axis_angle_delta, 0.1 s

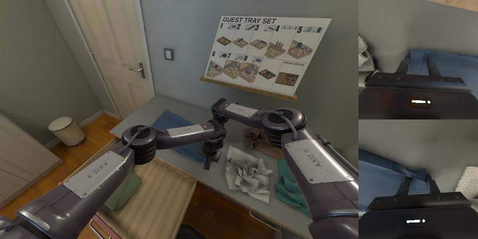R 610 -209 816, -8 10 -99, -43 -90 -5, 44. L 484 -152 817, 17 -2 -99, 42 91 5, 46. Base. Head 0 43. Camera 139 0 1456, 73 0 -68, 0 -100 0

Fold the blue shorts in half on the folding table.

right position: -0.2 -0.2 -0.3; rotation: -0.64 0.77 0.01 0.7; gripper: 3.4
left position: -0.1 -0.2 -0.3; rotation: -0.64 0.77 0.00 0.7; gripper: 3.6
base: 0.0 0.0 0.0
